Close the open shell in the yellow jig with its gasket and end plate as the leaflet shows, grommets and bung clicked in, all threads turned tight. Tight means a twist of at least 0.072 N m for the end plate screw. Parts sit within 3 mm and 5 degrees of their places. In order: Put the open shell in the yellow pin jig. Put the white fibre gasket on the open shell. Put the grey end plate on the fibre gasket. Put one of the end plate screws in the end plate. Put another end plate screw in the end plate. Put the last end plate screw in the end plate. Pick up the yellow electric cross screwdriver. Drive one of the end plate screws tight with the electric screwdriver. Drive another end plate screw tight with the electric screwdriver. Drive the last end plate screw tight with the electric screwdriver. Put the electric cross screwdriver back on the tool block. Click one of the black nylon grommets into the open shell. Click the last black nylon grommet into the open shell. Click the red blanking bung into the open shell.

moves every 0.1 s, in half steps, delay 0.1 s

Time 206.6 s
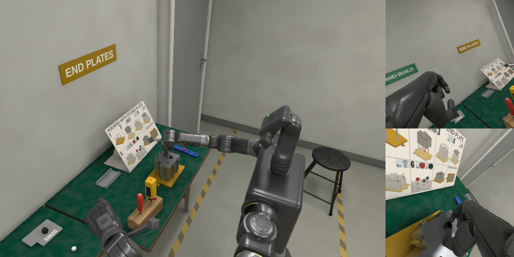C532 R476749569500600500486500599007t517531607i518561608m506545563r490543556l478542551e560704541 L446669390477575562559561447007t518469606i518437608m506456574r490460566l479461560e529666300

R502508501t503520488i504482489
R502508501t503521488i504480488r500501500
R502510501m500500499
R502512501t503521487
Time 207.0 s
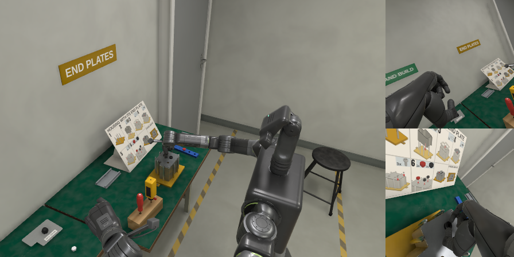C532 R476751569500600501486499599007t517531607i519561608m506545563r490543556l478542551e560704541 L446669390477575562559561447007t518469606i518437608m506456574r490460566l479461560e529666300

R500518500
R500524500
R500528500
R502532501t503520489r500500499
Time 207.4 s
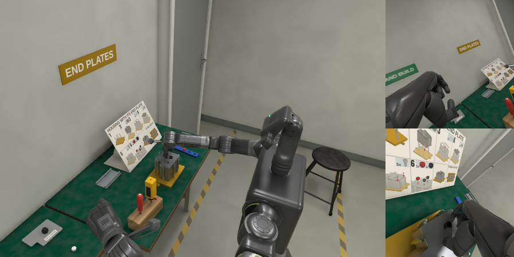C532 R476751569499600501486499599007t517532607i519561608m506545563r490543556l478542551e559705541 L447669390477575562559561447007t518469606i518437608m506456574r490460566l479461560e529666300

hold
hold
R502522501
R502514501
R500506500
